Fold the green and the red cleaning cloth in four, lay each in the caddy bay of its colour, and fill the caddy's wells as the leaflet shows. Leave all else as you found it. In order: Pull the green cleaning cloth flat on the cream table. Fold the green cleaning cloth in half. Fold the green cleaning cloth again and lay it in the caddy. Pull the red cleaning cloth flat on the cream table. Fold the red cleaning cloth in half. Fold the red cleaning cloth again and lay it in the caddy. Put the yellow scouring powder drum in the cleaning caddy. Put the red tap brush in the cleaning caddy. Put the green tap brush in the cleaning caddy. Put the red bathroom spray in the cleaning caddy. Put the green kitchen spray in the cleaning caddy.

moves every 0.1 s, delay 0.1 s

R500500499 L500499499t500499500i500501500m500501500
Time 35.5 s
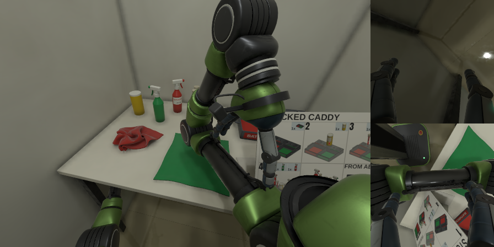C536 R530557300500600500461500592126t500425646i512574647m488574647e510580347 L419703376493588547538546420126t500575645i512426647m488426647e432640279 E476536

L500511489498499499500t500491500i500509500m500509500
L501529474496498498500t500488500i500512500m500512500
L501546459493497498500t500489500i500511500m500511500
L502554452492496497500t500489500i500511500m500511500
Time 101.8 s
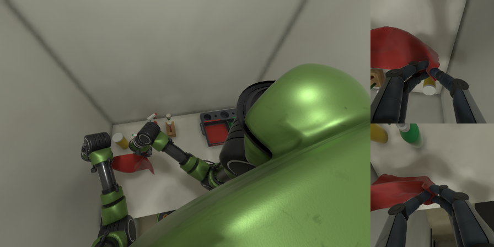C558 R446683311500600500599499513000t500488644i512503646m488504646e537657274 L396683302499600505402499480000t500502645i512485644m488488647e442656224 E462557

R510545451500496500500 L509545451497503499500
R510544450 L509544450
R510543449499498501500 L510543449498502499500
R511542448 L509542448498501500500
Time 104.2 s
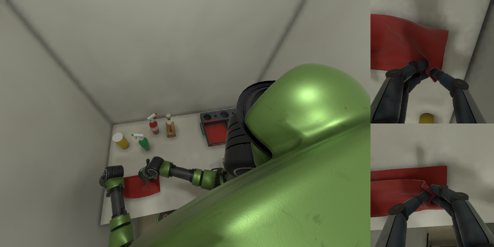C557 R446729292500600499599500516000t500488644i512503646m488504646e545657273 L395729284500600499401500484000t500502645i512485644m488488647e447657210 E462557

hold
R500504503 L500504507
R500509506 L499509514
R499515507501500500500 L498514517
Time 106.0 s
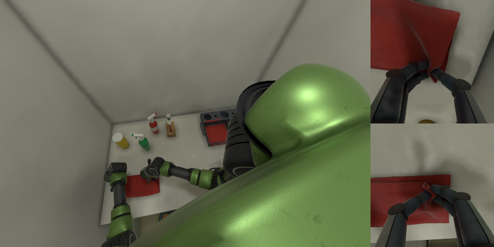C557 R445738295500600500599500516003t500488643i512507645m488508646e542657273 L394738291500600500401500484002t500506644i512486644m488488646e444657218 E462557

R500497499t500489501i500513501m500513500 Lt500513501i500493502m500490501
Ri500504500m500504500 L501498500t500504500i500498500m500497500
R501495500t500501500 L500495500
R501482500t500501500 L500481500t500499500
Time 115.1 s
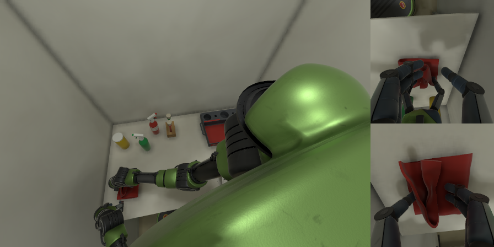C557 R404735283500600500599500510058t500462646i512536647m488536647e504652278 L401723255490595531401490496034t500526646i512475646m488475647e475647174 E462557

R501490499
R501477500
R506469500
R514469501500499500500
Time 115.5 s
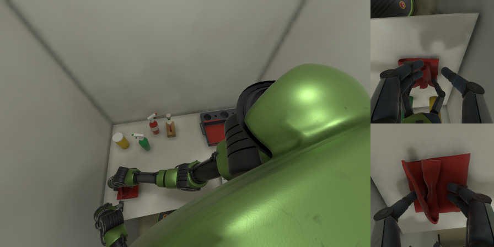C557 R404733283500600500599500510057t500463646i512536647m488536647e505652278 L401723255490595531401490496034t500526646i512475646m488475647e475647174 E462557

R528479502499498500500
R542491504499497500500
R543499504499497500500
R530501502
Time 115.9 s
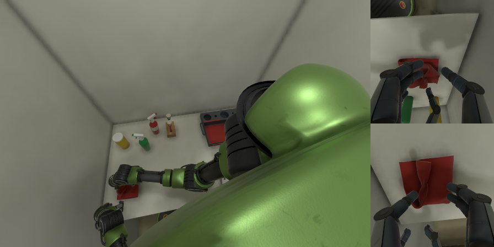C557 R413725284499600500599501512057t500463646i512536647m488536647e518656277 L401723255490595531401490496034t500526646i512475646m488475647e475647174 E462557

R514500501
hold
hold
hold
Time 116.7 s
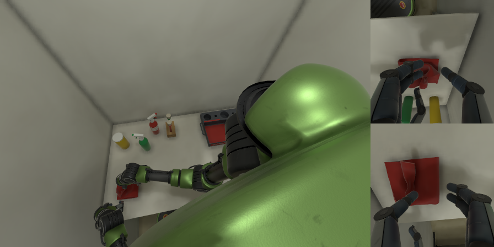C557 R419725284500600499599500513057t500463646i512536647m488536647e521656277 L401723255490595531401490496034t500526646i512475646m488475647e475647174 E462557

hold
hold
R500514497501504500500
R500528495501507499500
R500538495501507499500
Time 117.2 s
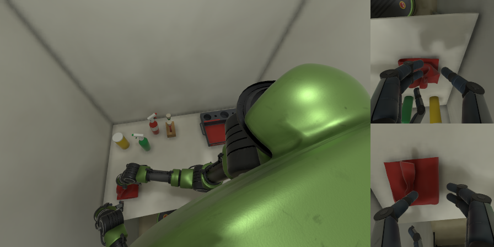C557 R419727284500600500599500511057t500463646i512536647m488536647e520656277 L401723255490595531401490496034t500526646i512475646m488475647e475647174 E462557

R500536496500505500500
R501528498
R501519499
R501510500
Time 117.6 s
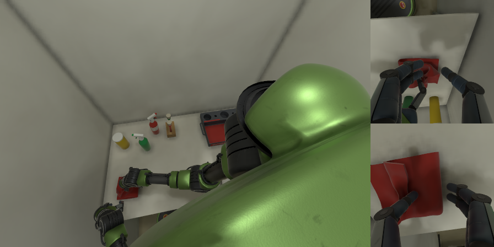C557 R418738283501600500600499506057t500463646i512536647m488536647e518656277 L401723255490595531401490496034t500526646i512475646m488475647e475647174 E462557

hold
hold
hold
Rt500504500i500496500m500496500
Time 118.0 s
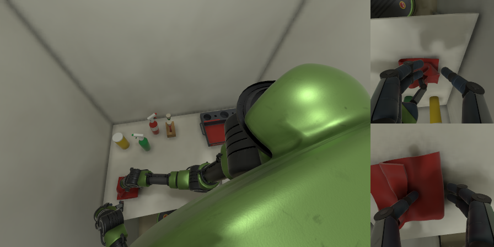C557 R418740283499600500600501506056t500464645i512536647m488536647e517656277 L401723255490595531401490496034t500526646i512475646m488475647e475647174 E462557

Rt500505500i500495500m500495500
Ri500495500m500495500
Rt500505500i500495500m500495500
Rt500505500i500495500m500495500
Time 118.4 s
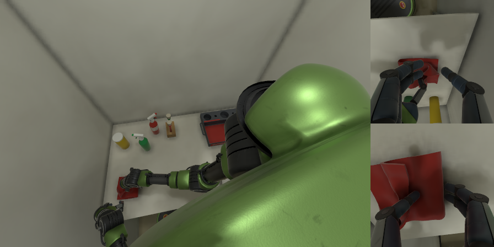C557 R418740283499600500600501506047t500467645i512531647m488531647e517656277 L401723255490595531401490496034t500526646i512475646m488475647e475647174 E462557

Ri500495500m500495500
Rt500505500i500495500m500494500
Ri500495500m500494500
Rt500505500i500495500m500494500
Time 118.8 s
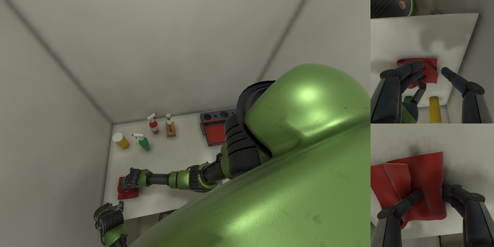C557 R418740283499600500600501506038t500470645i512526647m488525647e517656277 L401723255490595531401490496034t500526646i512475646m488475647e475647174 E462557

Ri500495500m500494500
Rt500504500i500494500m500494500
Rt500504501i500494500m500494500
Rt500505501i500494500m500494500
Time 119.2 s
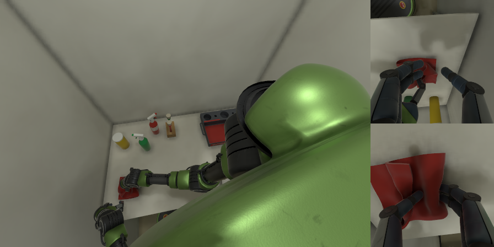C557 R418740283499600500600501506028t500474646i512519647m488518647e517656277 L401723255490595531401490496034t500526646i512475646m488475647e475647174 E462557

Rt500505500i500494500m500494500
Rt500501499i500494499m500494499
Ri500494499m500493499
Ri500494500
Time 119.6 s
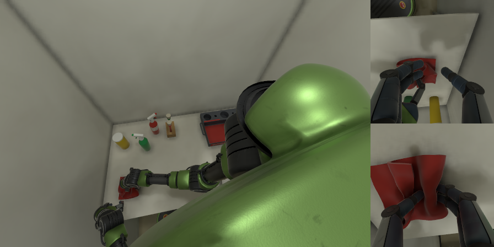C557 R418740283499600500600501506021t500475645i512513647m488512647e517656277 L401723255490595531401490496034t500526646i512475646m488475647e475647174 E462557

Ri500495500m500494500
Rt500499500i500495500m500495500
Ri500494500m500494500
Rm500493499
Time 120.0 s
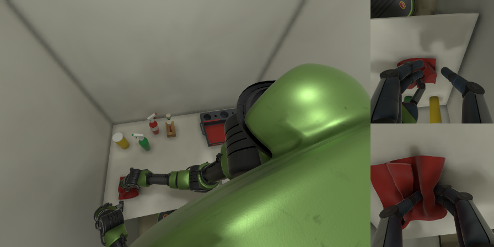C557 R418740283499600500600501506019t500473645i512509647m488509647e517656277 L401723255490595531401490496034t500526646i512475646m488475647e475647174 E462557

Ri500494499m500493499
Rt500499500i500493499m500493499
Rt500506499i500493497m500493497
Rt500520494i500485492m500484492
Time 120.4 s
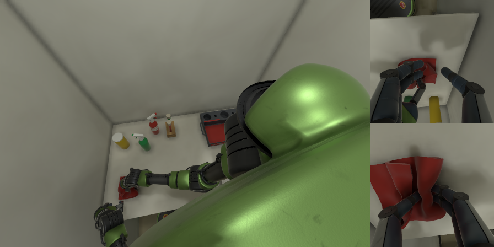C557 R418740283499600500600501506016t500472645i512505647m488504648e517656277 L401723255490595531401490496034t500526646i512475646m488475647e475647174 E462557

Rt500532486i500477486m500477485
R502500500t500533485i500477486m500476485
R501489500t500530486
R500475500500499499500
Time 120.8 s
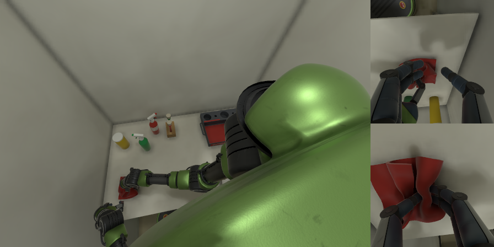C557 R418739283500600500600500506006t500477644i512500645m488500645e517656277 L401723255490595531401490496034t500526646i512475646m488475647e475647174 E462557

R494458499499498500500
R488447499499497500500
R482440498499497501500
R479437498499497500500
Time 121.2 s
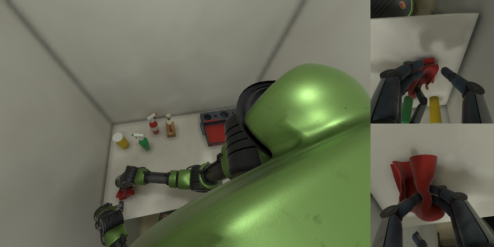C557 R415724283500600499600501508006t500477644i512500645m488500645e517656277 L401723255490595531401490496034t500526646i512475646m488475647e475647174 E462557

R478437498499497500500
R478440498498497500500
R485457499
hold
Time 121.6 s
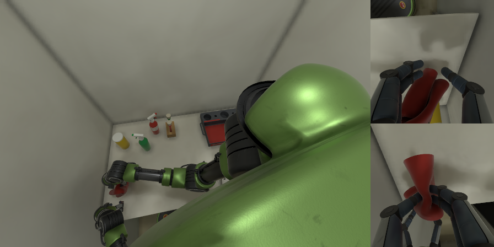C557 R408705282499600498599501512006t500477644i512500645m488500645e511654278 L401723255490595531401490496034t500526646i512475646m488475647e475647174 E462557

R499492500
hold
hold
hold
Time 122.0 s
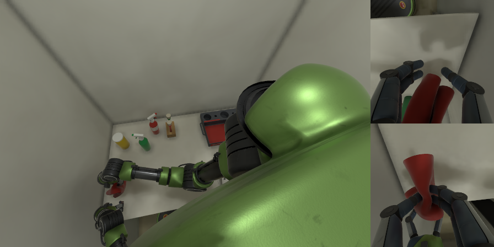C557 R407703282500600497599501512006t500477644i512500645m488500645e510654278 L401723255490595531401490496034t500526646i512475646m488475647e475647174 E462557

hold
hold
R504500503501498499500
R519501517501488494500
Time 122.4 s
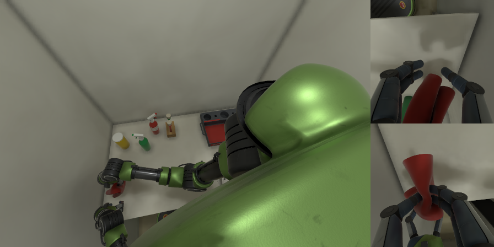C557 R407703282500600497599500512006t500477644i512500645m488500645e511654278 L401723255490595531401490496034t500526646i512475646m488475647e475647174 E462557

R537503534503477488500
R552504547504468484500
R559504551505464482500
R562504551507461481500
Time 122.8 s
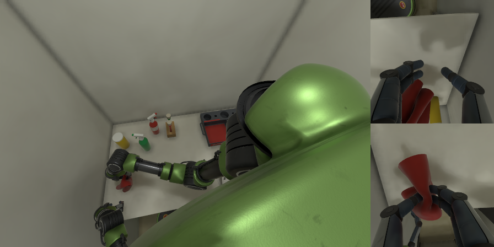C557 R421704295515599504590485540006t500478643i512500645m488500645e513655281 L401723255490595531401490496034t500526646i512475646m488475647e475647174 E462557

R563504549509460481500
R564504547511458483500
R566504545512458484500
R568504544513457486500
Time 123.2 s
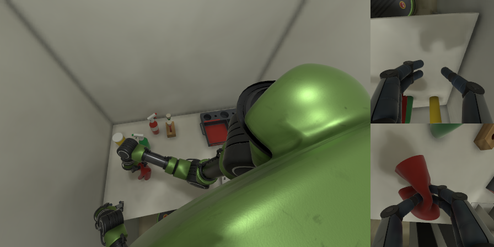C557 R442706311527593525559464572005t500479643i512500645m488500645e519656282 L401723255490595531401490496034t500526646i512475646m488475647e475647174 E462557

R569503544513457488500
R570501543513457491500
R571499542512457492500
R572497542510457494500
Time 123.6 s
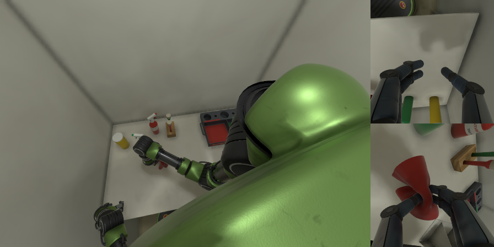C557 R464706326518585549515448584005t500479643i512501645m488500645e534658276 L401723255490595531401490496034t500526646i512475646m488475647e475647174 E462557

R573494542508457495500
R573491542506458497500
R573489541504459497500
R572487541501460497500
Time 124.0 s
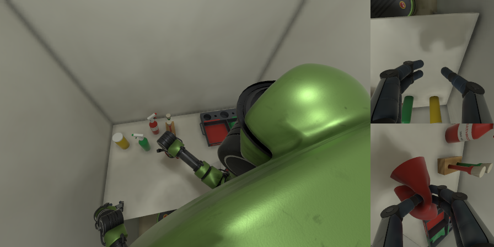C557 R487704341494581558474443578004t500479643i512500645m488500645e548656263 L400723255490595531401490496034t500526646i512475646m488475647e474647174 E462557

R572485540500460496500
R573484539498461495500
R573483539497462494500
R574484538495463493500
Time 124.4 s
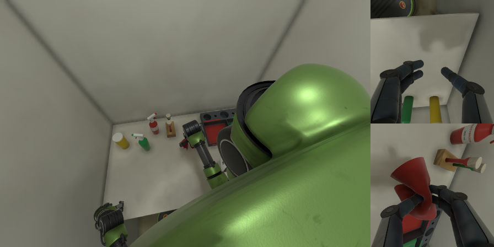C557 R510699354472583548441446560004t500479643i512500645m488499645e541655257 L400723255490595531401490496034t500526646i512475646m488475647e474647174 E462557

R575484538494465491500
R576486537492466489500
R576487536491467487500
R576489535490468484500
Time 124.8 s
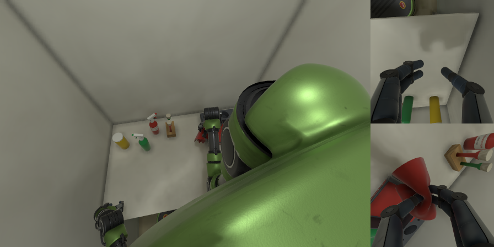C557 R534695365465589528417456535004t500479643i512500645m488499644e535657272 L401723255490595531401490496034t500526646i512475646m488475647e475647174 E462557

R575491535490469482500i500479487
R575494534491470479500
R574496534492471477500
R574499533494471475500m500480488
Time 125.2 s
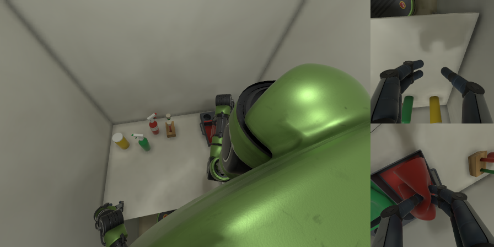C557 R555693374475596509404474511004t500479643i512500645m488498644e537657287 L400723255490595531401490496034t500526646i512475646m488475647e474647173 E462557

R570500531496473475500
R551500521498480481500
R528499511
R510499503
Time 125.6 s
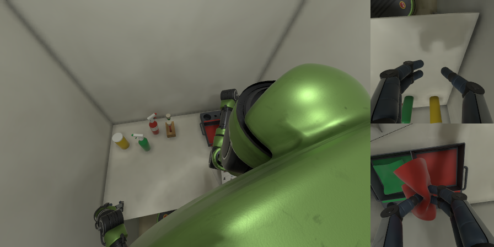C558 R576693383497600499401497485003t500478643i512499644m488498644e540654298 L400723255490595530401490496034t500526646i512475646m488475647e474647173 E462557

hold
hold
hold
hold
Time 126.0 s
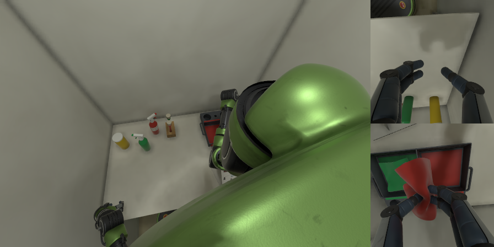C557 R578693384499600500401499483003t500478643i512499644m488498644e541654299 L400723255490595530401490496034t500526646i512475646m488475647e474647173 E462557

hold
R499499499
hold
hold
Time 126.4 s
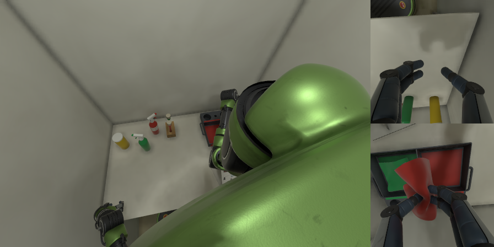C557 R578693384499600500401499483003t500478643i512499644m488498644e541654299 L400723255490595530401490496034t500526646i512475646m488475647e474647173 E462557

hold
hold
hold
hold
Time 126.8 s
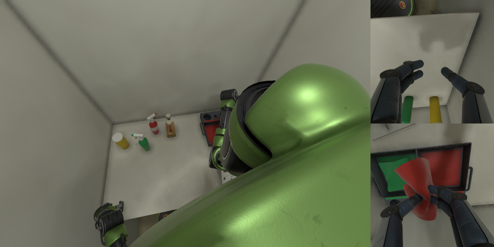C557 R577693384499600500401499483003t500478643i512499644m488498644e541654299 L400723255490595530401490496034t500526646i512475646m488475647e474647173 E462557

R505514499
R509530499500499499500
R510542498
R506544498500499500500
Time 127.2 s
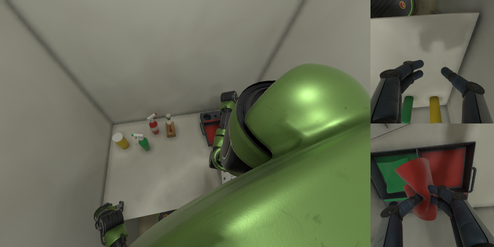C557 R580701384500600500401500483003t500478643i512499644m488498644e541655298 L400723255490595530401490496034t500526646i512475646m488475647e474647173 E462557

R496542497500500501500
R486540496500500502500
R476538494500500503500
R468536493500500504500
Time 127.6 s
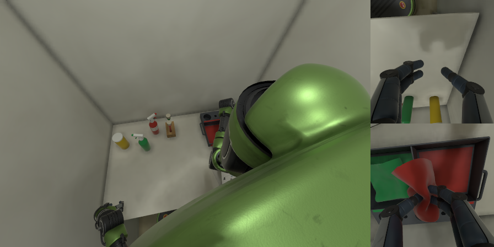C557 R577715383498600499401498483003t500478643i512499644m488498644e540655297 L400723255490595530401490496034t500526646i512475646m488475647e474647173 E462557

R464535492500500505500
R463535492499499505500
R463534492499499506500
R464533493499499505500
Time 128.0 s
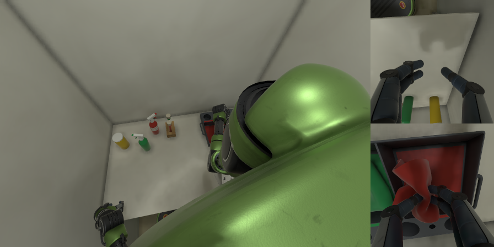C557 R565727381492600498402492483003t500478643i512499644m488498644e538655295 L400723255490595530401490496034t500526646i512475646m488475647e474647173 E462557

R468529493500500505500
R474524494500500504500
R483515496
hold
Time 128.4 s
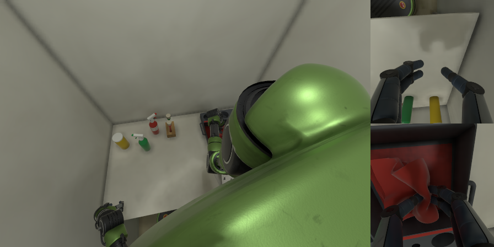C557 R555736379487599498402487483003t500478643i512499644m488498644e537655294 L400723255490595530401490496034t500526646i512475646m488475647e474647173 E462557

hold
hold
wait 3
R502499499i500481488m500481489
R504499499t500515495i500496497m500497498
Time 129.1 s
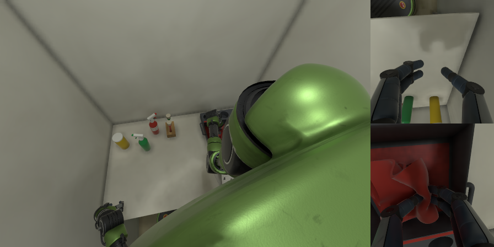C557 R554736379487599498402487483003t500478643i512499644m488498644e537656295 L400723255490595530401490496034t500526646i512475646m488475647e474647173 E462557

R506500500t500488502i500529504m500530504
R506500500t500469502i500545503m500546504
R507500501t500464501i500550500m500551500
R507499500t500469499i500533498m500534498
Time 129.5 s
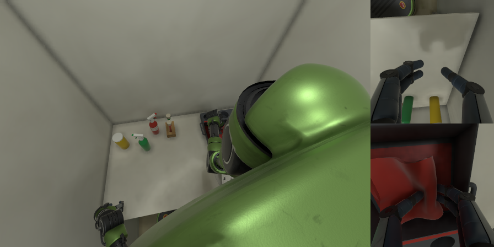C557 R556736379487599498402487483053t500461646i512531649m488530649e537655295 L400723255490595530401490496034t500526646i512475646m488475647e474647173 E462557

R507500500t500479497i500516498m500516498
R506500500t500486497
R506500501t500492498
R507500501t500497500
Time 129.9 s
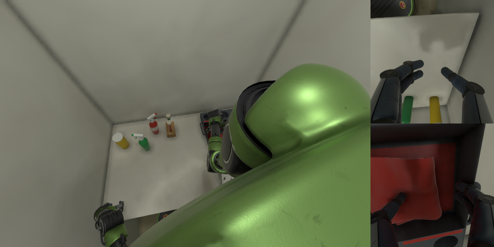C557 R558736380487599498402487483101t500436644i512554647m488554647e538655296 L401723255490595531401490496034t500526646i512475646m488475647e474647173 E462557

R507500500t500501501
R507497500t500503501
R505481500t500504501
R503463500t500504501
